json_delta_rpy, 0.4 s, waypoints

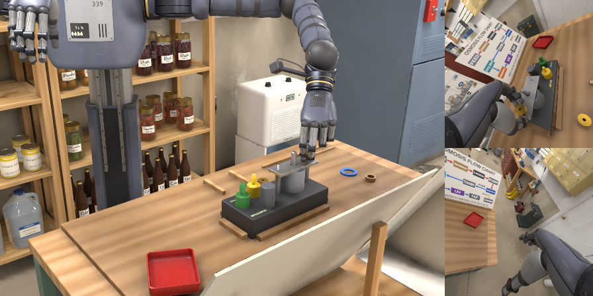R 507 -5 1224, 0 0 -100, 100 0 0, 96, tips 15 -12 123, 21 106 124, 4 106 125, -13 107 122, -28 104 102. L 465 531 979, 0 0 -100, -97 22 0, 27, tips 15 -26 124, 24 -68 126, 6 -68 125, -10 -40 66, -22 -39 60. Base. Camera 1510 294 1445, -92 4 -40, 4 100 0

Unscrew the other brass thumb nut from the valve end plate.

{"right": {"position": {"x": -0.1, "y": -0.4, "z": 0.1}, "thumb": {"thumb_x": -0.1, "thumb_y": 0.0, "thumb_z": 0.0}}, "left": {"position": {"x": -0.1, "y": 0.3, "z": 0.3}, "rotation": {"roll": 0.0, "pitch": 0.1, "yaw": 1.5}, "grip": 0.19, "thumb": {"thumb_x": 0.0, "thumb_y": -4.0, "thumb_z": 0.0}, "index": {"index_x": 0.0, "index_y": 6.0, "index_z": -1.0}, "middle": {"middle_x": 0.0, "middle_y": 4.0, "middle_z": 0.0}, "ring": {"ring_x": 0.1, "ring_y": 0.1, "ring_z": -0.3}, "little": {"little_x": 0.2, "little_y": 0.0, "little_z": 0.1}}}
